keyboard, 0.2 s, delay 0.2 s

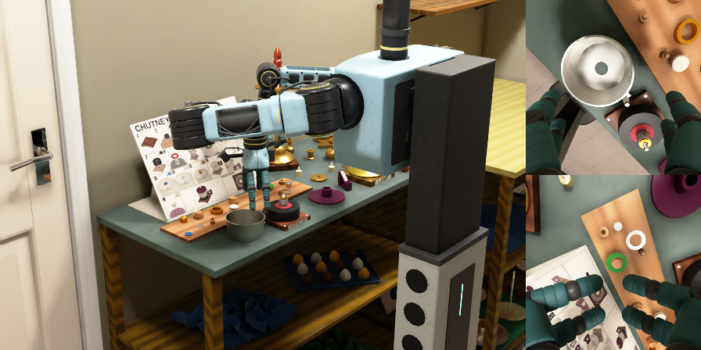R 9 758 2145, 0 100 0, 41 0 -91, 17, tips 19 -17 109, 19 16 109, -19 16 109, -19 -16 109. L -24 785 1876, 1 100 0, -16 0 99, 112, tips 18 66 131, 19 -65 131, -19 -66 131, -19 66 131. Base. Camera 887, 0 36 93, 100 1 0

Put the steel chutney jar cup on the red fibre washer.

R> x1 L> a8 f8 s8 q1
